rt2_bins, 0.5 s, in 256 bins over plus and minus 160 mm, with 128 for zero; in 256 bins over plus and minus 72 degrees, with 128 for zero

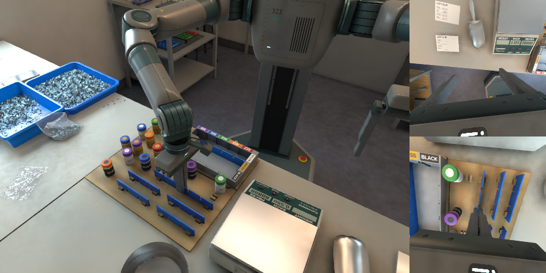R 714 -174 31, 0 0 -100, 97 -24 0, 2. L 608 310 237, 0 0 -100, 0 -100 0, 128. Base. Camera 1166 76 689, -69 -27 -67, -36 93 0

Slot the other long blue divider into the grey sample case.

0 112 131 177 128 128 128 254 128 128 128 128 128 128 0 128 128 128
